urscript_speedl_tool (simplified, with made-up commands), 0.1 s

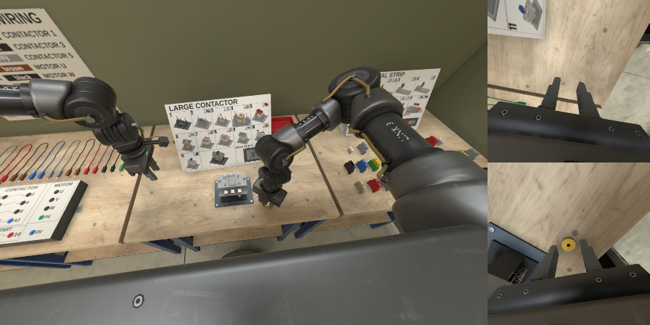R 89 616 243, 0 100 0, 82 0 -57, 39. L -318 495 303, 0 100 0, 12 0 -99, 30. Base. Head -7 55. Camera 647, 0 82 57, 100 0 0

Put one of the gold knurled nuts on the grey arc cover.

right: speedl(in_tool([0.000, 0.005, 0.035, 0.00, 0.00, 0.00]), a=5)
right: rq_move(164)
left: speedl(in_tool([0.000, 0.000, 0.000, 0.00, 0.00, 0.00]), a=5)
left: rq_move(185)
set_base([0.000, 0.000, 0.00])
set_head([0.00, 0.00])
